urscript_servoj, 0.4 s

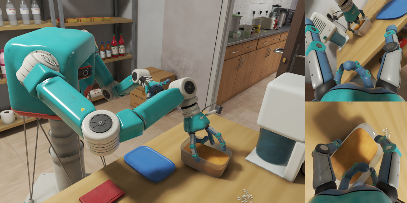R joints 58 52 -38 92 -139 97 -16, 604 -371 50, 41 -31 -86, -61 -80 0, 100, tips 0 -50 123, 61 0 123, 0 63 123, 17 0 79. L joints 34 -1 -30 106 -151 52 -100, 487 -112 95, 51 -83 -23, -85 -53 -1, 122, tips 0 84 118, 98 0 107, 0 -51 123, 17 0 79. Torso joints 300. Camera 395 -970 504, 4 90 -43, 100 -2 4
servoj([1.0098, 0.9102, -0.6633, 1.6082, -2.4251, 1.6866, -0.2851]) # right
rq_move(53) # right
set_thumb([0.000, -0.050, 0.123]) # right
set_index([0.061, 0.000, 0.123]) # right
set_middle([0.000, 0.063, 0.123]) # right
set_ring([0.017, 0.000, 0.079]) # right
servoj([0.5849, -0.0207, -0.5282, 1.8579, -2.6365, 0.9056, -1.7522]) # left
rq_move(9) # left
set_thumb([0.000, 0.084, 0.118]) # left
set_index([0.098, 0.000, 0.107]) # left
set_middle([0.000, -0.051, 0.123]) # left
set_ring([0.017, 0.000, 0.079]) # left
set_torso([0.300])

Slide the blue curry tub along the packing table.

servoj([1.1922, 0.8177, -0.8889, 1.5755, -2.3533, 1.8360, 0.1424]) # right
rq_move(83) # right
set_thumb([0.000, -0.043, 0.123]) # right
set_middle([0.000, 0.051, 0.124]) # right
set_ring([0.017, 0.000, 0.080]) # right
servoj([0.5860, -0.0214, -0.5279, 1.8591, -2.6371, 0.9072, -1.7513]) # left
rq_move(10) # left
set_index([0.100, 0.000, 0.103]) # left
